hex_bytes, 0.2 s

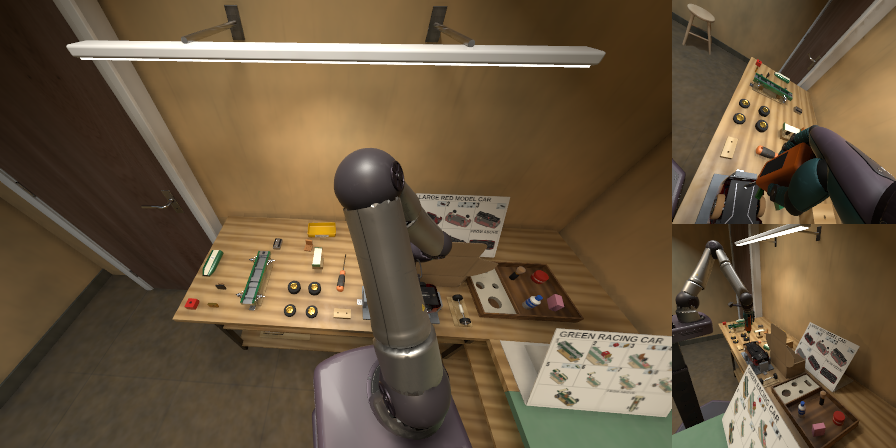R 147 668 393, -2 100 2, -92 -2 40, 36, tips 17 21 124, 21 72 125, 4 71 125, -13 69 121, -28 67 109. Base. Camera 926, 0 73 68, 100 0 0

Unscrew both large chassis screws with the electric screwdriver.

805816843800800800C92800800800800800800800800800800800800800800800800800800
